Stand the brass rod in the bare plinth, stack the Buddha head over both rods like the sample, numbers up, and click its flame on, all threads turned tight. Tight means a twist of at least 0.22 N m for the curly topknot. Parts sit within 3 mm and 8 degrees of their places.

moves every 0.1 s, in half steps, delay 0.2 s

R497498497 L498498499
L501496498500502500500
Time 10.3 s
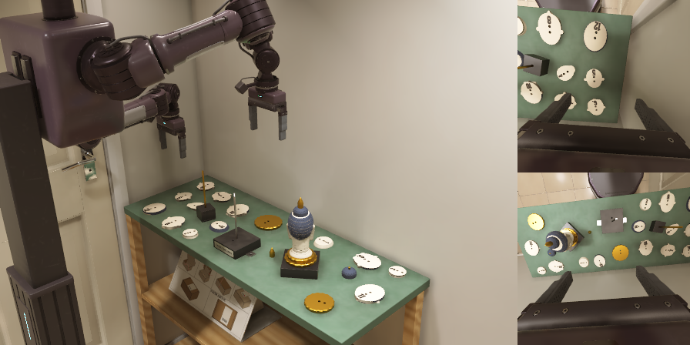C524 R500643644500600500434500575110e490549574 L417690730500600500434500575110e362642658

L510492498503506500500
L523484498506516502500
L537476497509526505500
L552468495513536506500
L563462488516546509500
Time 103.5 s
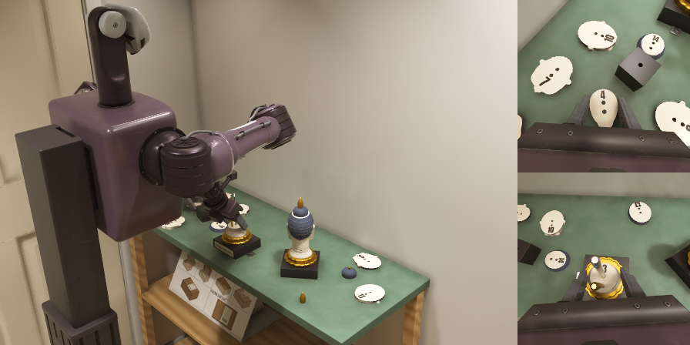C524 R475714638536582545578500438060e502613574 L439731703553582476459500409047e368621670

R498496493 L500494497
R492480485 L500474497502498501500
R486458477 L498450499502496501500
R477436469 L500420500500490500500
R472420465500498500505 L501398498500484500500
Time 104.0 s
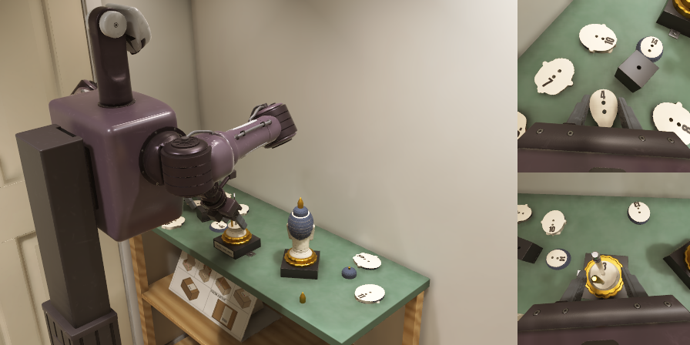C524 R474711636536582545578500438059e502612574 L439728704552582477460500408047e366620670

R475398471e494422495 L501382498500480500500
R484382478499496502510e479374487 L501374498500474500500
R501378480497494500500e485360466 L505372491498470499500
R524384478497494500516e507382440 L514376478498468499500
R564414476497494503500e544426416 L531396450499464502500
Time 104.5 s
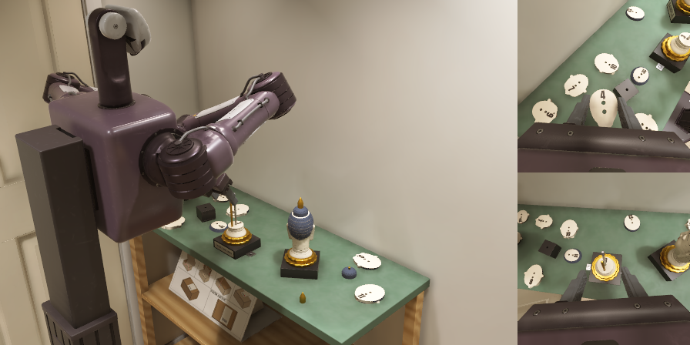C524 R468685630534582546580500440059e502593571 L439698704556582488479500402047e350612664

R602448475497494503512 L544422422499462502500
R623478474497494503500 L556456403500466500500
R626498474499494502503 L559484395500470500500
R623506477497494500500 L558496391500470500500
R622506479498494499504e543518408 L555500388500470500500
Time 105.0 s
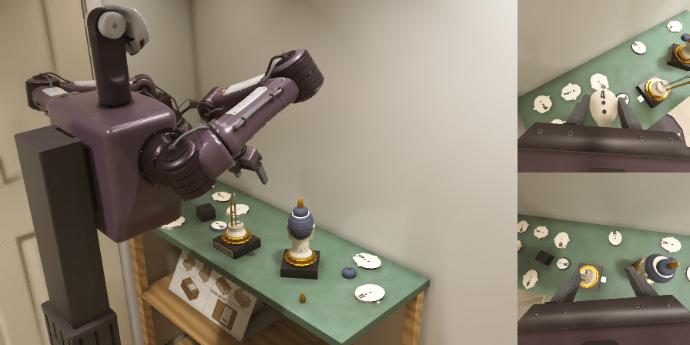C524 R492669623530584546584501445083e515576547 L450677686557582507512500401047e339611658

R623504477500496500500e532518411 L553502387498472499500
R624504476499496502504 L556504387498472499500e618466553
R626506474499494502500 L556502390500472500500e655458550
R627508476500494500504 L552502397502474501500e678470536
R622518476500494500500e518544455 L544506413500478500500
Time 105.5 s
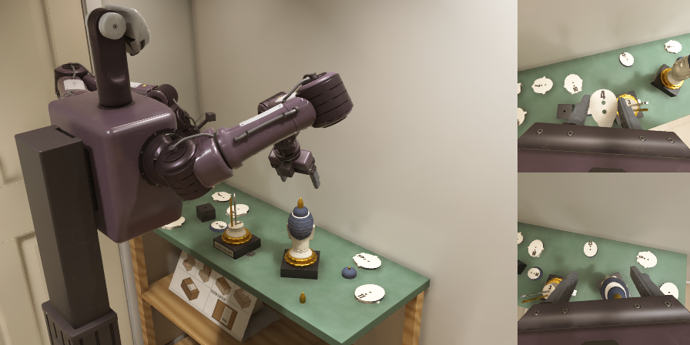C524 R526671618527585546586500449091e526581522 L465678656553582522538500408047e357606668

R616530476497494500500e518550470 L531512434498482499500
R602556477497494500500e517562486 L517518459498488499500
R583580484498494499500 L506522481
R559602487498494499500 L500516494500498500500
R541612493500494500500e510568525
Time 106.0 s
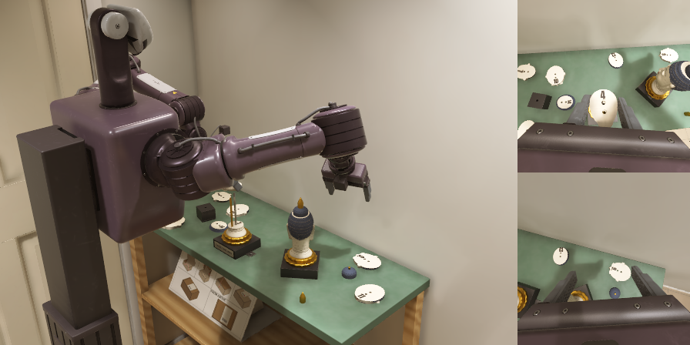C524 R558682612523586546589500455095e531593510 L475681638549582530553500415047e395601671

R527616494500496500500e508574528
R521612494500496500500
R513592498500496500500
R504572498
R500554500
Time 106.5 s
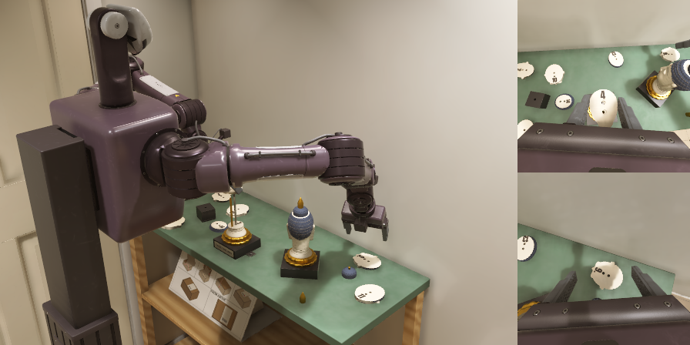C524 R569712609520587546591500459095e533610516 L475683637548582531553500415047e397602671

R497538500
R497520500
hold
hold
hold
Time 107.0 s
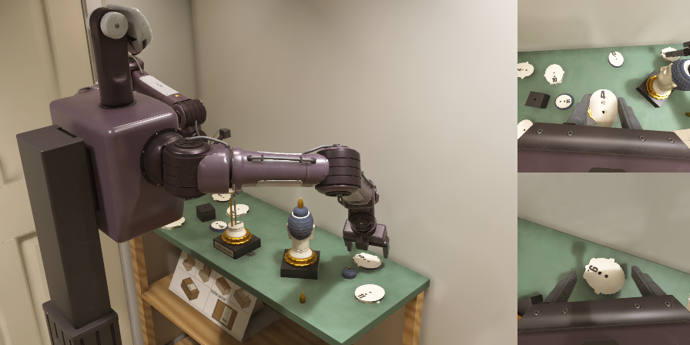C524 R570724609520587546591500459095e533618520 L475683637548582530553500415047e397602671

hold
hold
R496496502 L496500499
hold
L497500500
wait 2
L497500497
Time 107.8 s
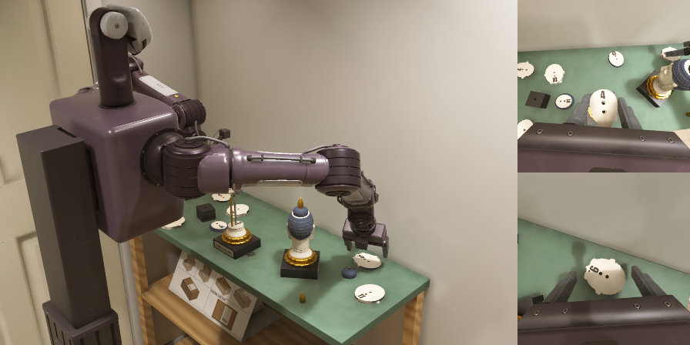C524 R569723610520587546591500459095e533618520 L475683638548582530553500415047e397602671

L497504497500502500500
L497510497
L497516500
L498518499
L498518499
hold
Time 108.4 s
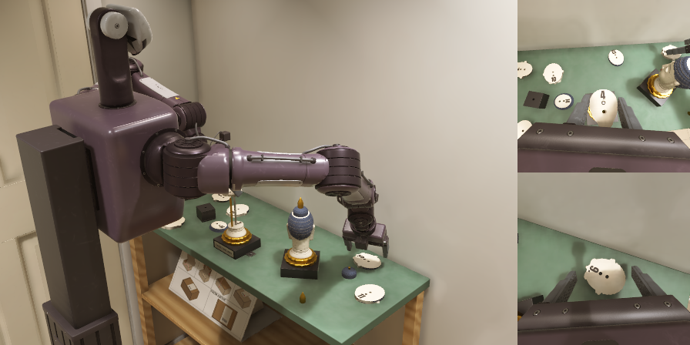C524 R569723610520587546591500459095e533618520 L475686638548582530552500415047e397604671

L497502497
hold
hold
L498518499
L498540499
L497562500
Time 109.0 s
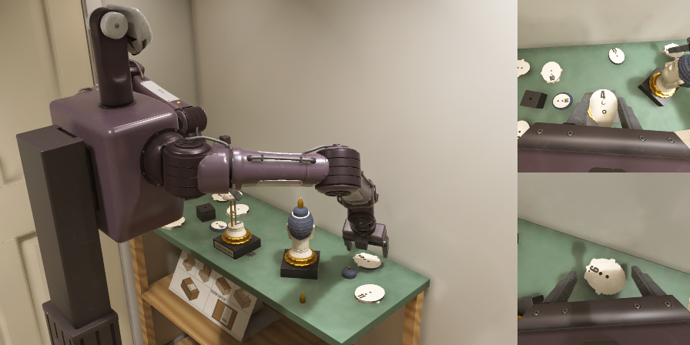C524 R569723610520587546591500459095e533618520 L475688637549582530552500415047e397605671

L497574500
L498570499500498497500e504534498
L497558497
L497540497500500500500
L498524499
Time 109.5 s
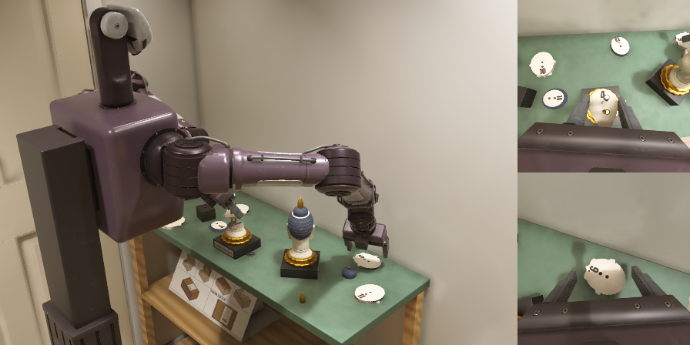C524 R569723610520587546591500459095e533618520 L475705638548582530553500415047e398614671

L497512500
hold
hold
hold
L498500499500500500513
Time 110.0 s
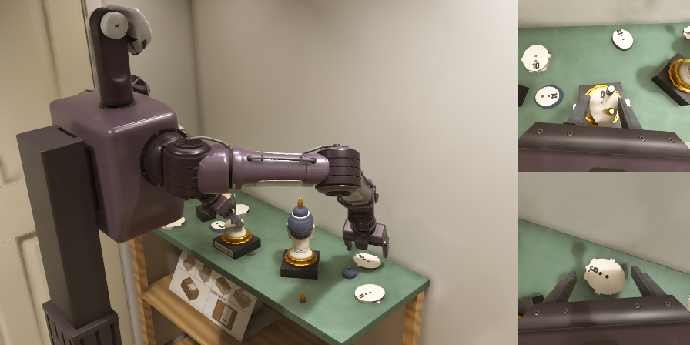C524 R570723610520587546591500459095e533618520 L475711638549582531553500415047e398617671

hold
hold
hold
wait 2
L490490494
L476476485
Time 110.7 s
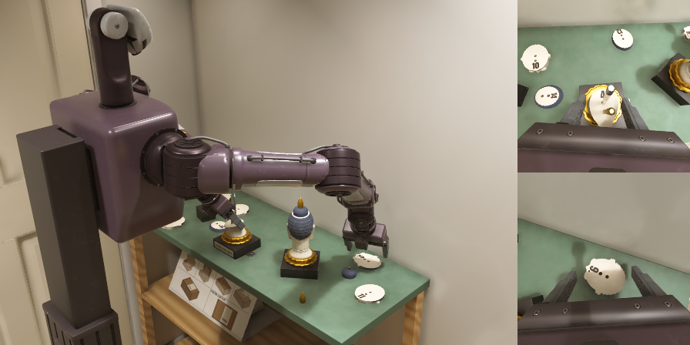C524 R569723610520587546591500459095e533618520 L475712638548582530553500415060e398617671

L460460476
L446448471
L438456499500496500503
L437478548499494502500
L439502588499492504506
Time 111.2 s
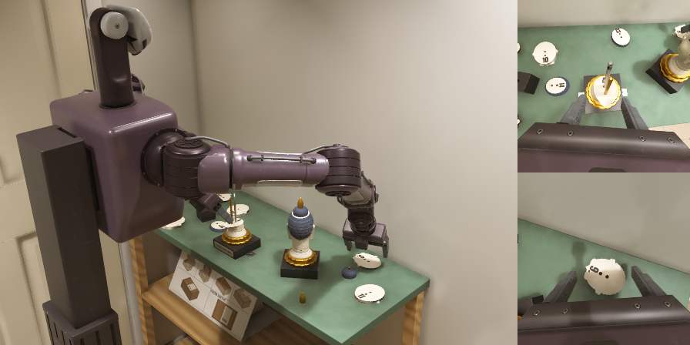C524 R569723610520586546591500459095e533618520 L465702633549582530553500415060e394616672

L446514607499492502500
L453520615499492502505
L453520618499490502500
L453520615499490502503
L453520615497492503500
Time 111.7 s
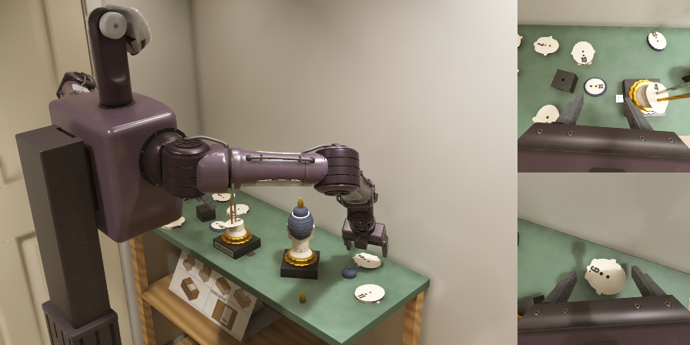C524 R569723610520586546591500459095e533618520 L450705659544583533560500420069e359613668

L454520614497492503503
L454520614499490502500
R498498499 L453520615499490502503
L451520614500490503500
L454518611500490503500
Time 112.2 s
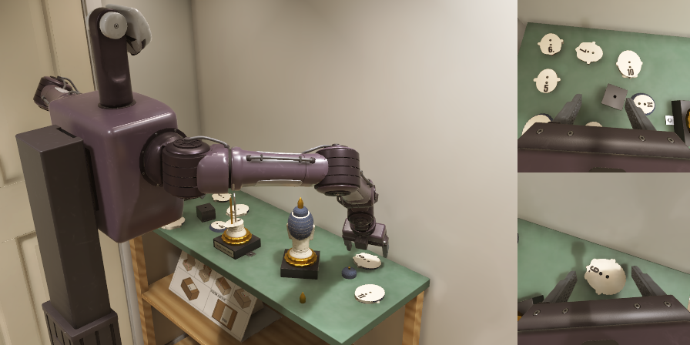C524 R569723610520587546591500459095e533618520 L438711691539585535567499426078e344614661

L455518609499492502500
L461520596499492502504
L471524573499494502500
L481528547
L490532521502498501500
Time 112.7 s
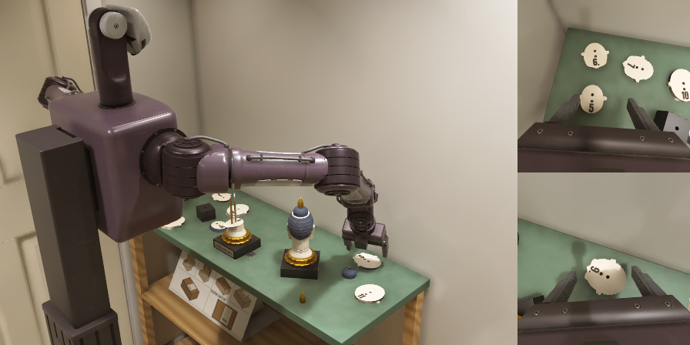C524 R569723610520587546591500459095e533618520 L426717721535587536572500431082e347614663

L497526503
hold
hold
hold
L498498499
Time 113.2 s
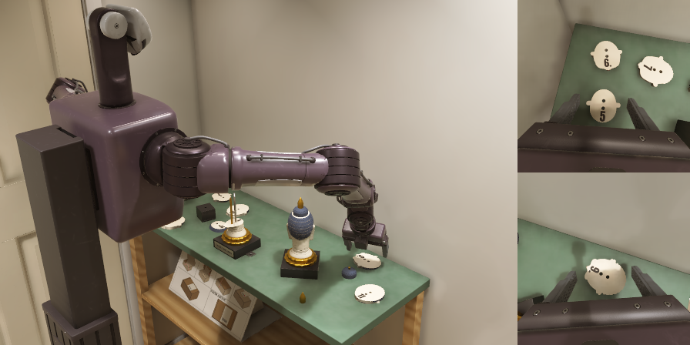C524 R569723610520587546591500459095e533618520 L424724726534587537573500432082e352616665

hold
L500498497
hold
hold
L501496496
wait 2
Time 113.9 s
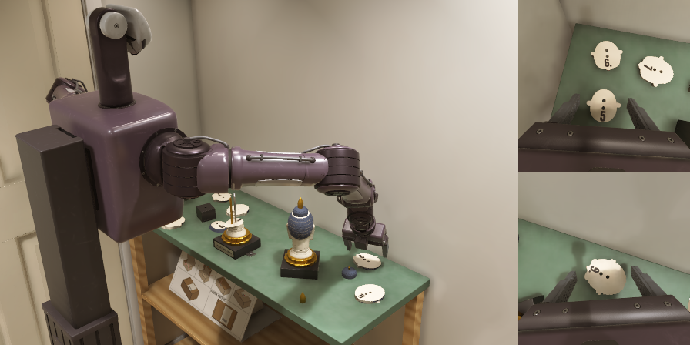C524 R569723610520587546591500459095e533618520 L424724726534587537573500432082e352616665

hold
L501514496
L501530496
L500534497
L500530497
L498516496
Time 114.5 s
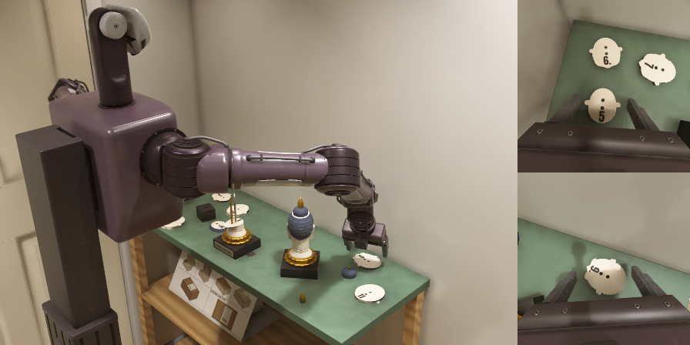C524 R569723610520587546591500459095e533618520 L425727725534587537573500432082e354617666

hold
hold
L500496500500500500493
hold
hold
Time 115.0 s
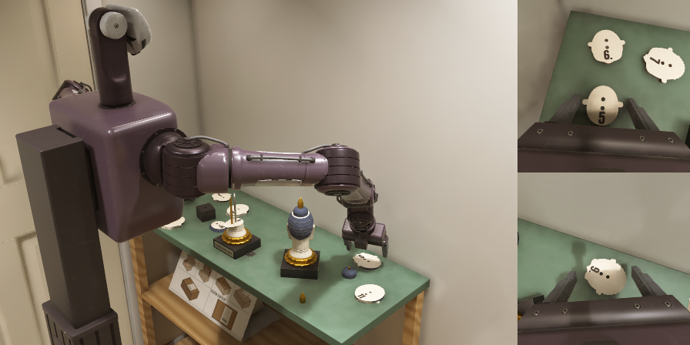C524 R569723610520587546591500459095e533618520 L425731725534587537573500432082e356619667

L500498497500500500493
L498498496500500500493
L498498496500500500493
hold
L498498499500500500493
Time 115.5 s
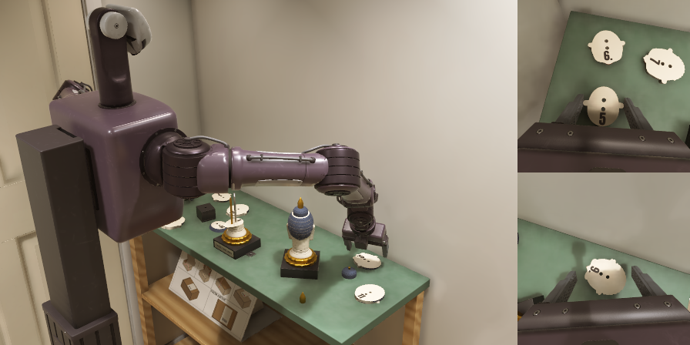C524 R569723610520587546591500459095e533618520 L425731725534587536573500432068e356619667

hold
hold
L500498497
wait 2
L501476496
L502452491
L515432473
L528426447500502500500
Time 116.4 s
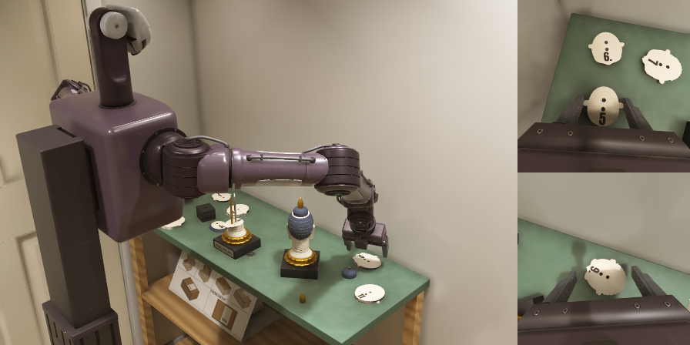C524 R569723610520587546591500459095e533618520 L425728725534587536573500432067e355618666

L542428425
L550436409500502500500
L556440403500504500500
L554440401
L553438403500502500500
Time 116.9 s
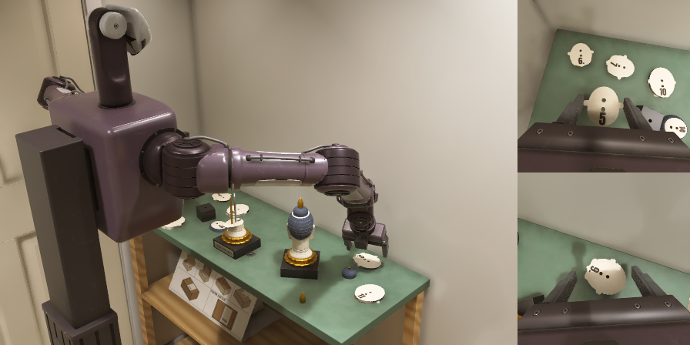C524 R569723610520587546591500459095e533618520 L435710707535587536572500431067e346614662

L554438401500504500500e534486519
L554440401e549484526
L556440403500502500500e566482528
L554442401499502502500e583476533
L554442401499504502500e597470532
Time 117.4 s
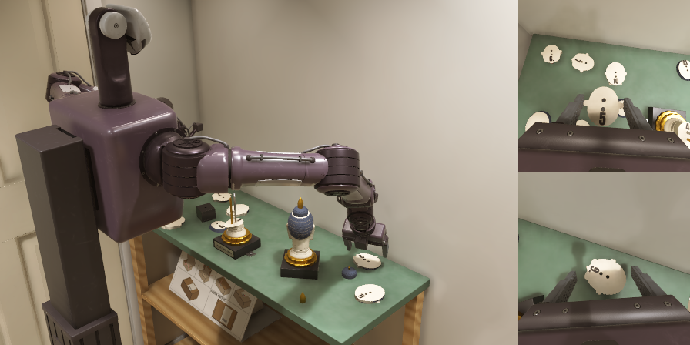C524 R569723610520587546591500459095e533618520 L449693681536586535570500429067e351611665

L555448397e615466526
L557454395500502500500e630460518
L557468395500502500500e642440502
L554484398500504500500e645418480
L543500418e620432469
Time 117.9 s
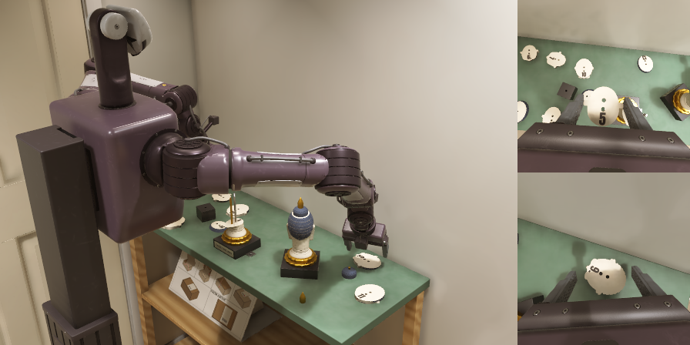C524 R569723610520587546591500459095e533619520 L465679654537586534568500427067e378603672

L531510440e591458468
L516520463e557478478
L504524483e530494489
L500516494
hold
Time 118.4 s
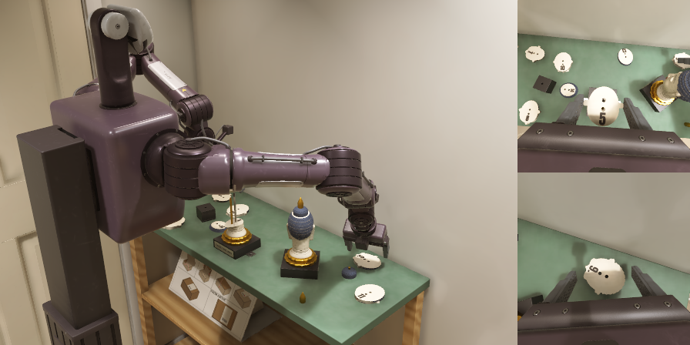C524 R570723610520586546591500459095e533618520 L474682637537587534567501426067e407588665

hold
hold
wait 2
L496500502
hold
hold
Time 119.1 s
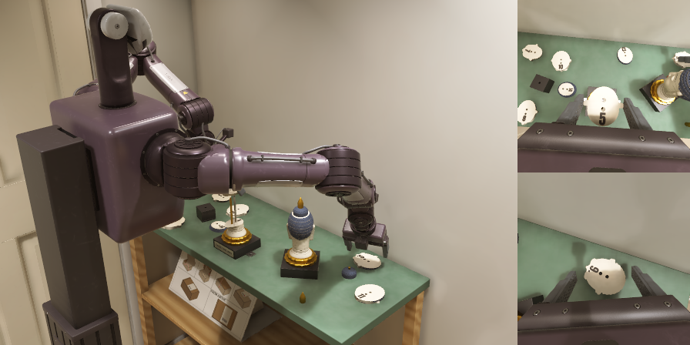C524 R569723610520587546591500459095e533618520 L474683636537587534567500426067e409588665

hold
L496502499500502500500
L494506500500504500500
L497510500
L497514500
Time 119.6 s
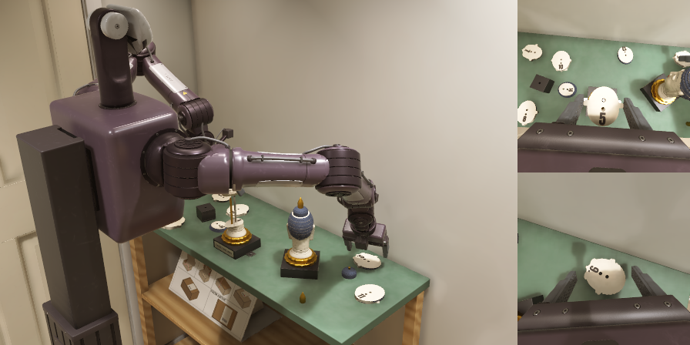C524 R569723610520587546591500459095e533618520 L474684637537587533566500425067e408588665

L497518500
L497518500
L497510500
hold
L497500500
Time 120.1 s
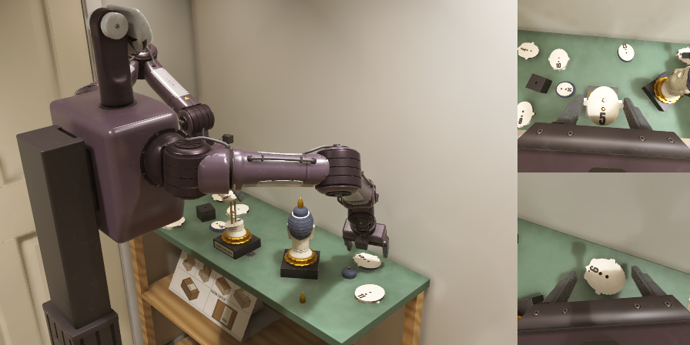C524 R570723610520587546591500459095e533618520 L474688637538587533566500425068e409591666

hold
L497502500
L497516500499500502500
L497534500496500505500
L497554500495498506500
L497568500493498508500e517536502
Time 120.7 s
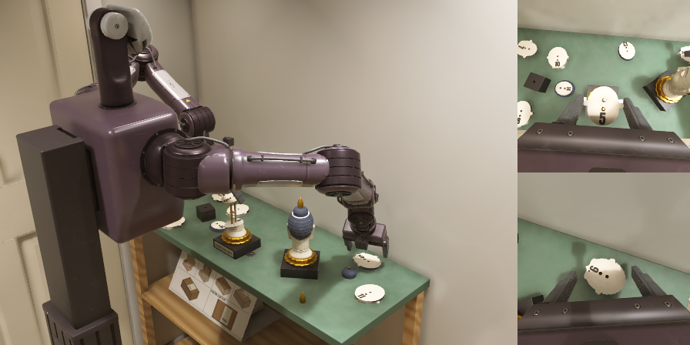C524 R569723610520586546591500459095e533618520 L474691637537587532566500425067e409592666

L497566497493500508500e516534500
L496552499495500506500e510530501
L496536499e504522501
L496522499e506514500
L497510500
